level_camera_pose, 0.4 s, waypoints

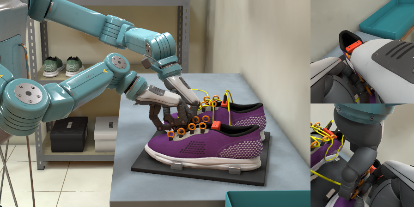R 55 472 1234, 29 96 4, 94 -27 -21, 6, tips 17 32 107, 18 63 108, 7 43 74. L 59 477 1258, -25 94 -24, -93 -17 31, 0, tips 18 -37 107, 19 -53 108, 7 -45 62. Base. Camera 555, 0 31 95, 100 -1 0
R514618558529596504594473479006t500500500i500500500m500500500 L515619564475594476407483531000t500500500i500500500m500500500 B500500500

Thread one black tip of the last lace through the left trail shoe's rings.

R514618559529596504594473479000t500505500i500495500 Lt500495498i501505497
